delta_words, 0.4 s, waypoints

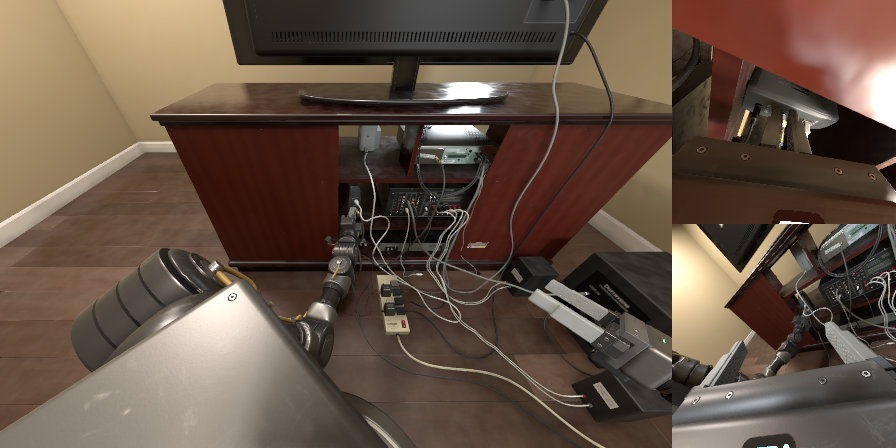R 345 323 197, -52 7 85, 79 43 44, 110. L 69 564 715, 17 -10 98, -22 -97 -6, 10. Head 45 41. Camera 812, 0 66 75, 100 0 0

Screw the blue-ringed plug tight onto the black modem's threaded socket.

R right 0 L right 2 up 6 away 1 tipnear 5 ccw 1 tipleft 20 close 10 E501500
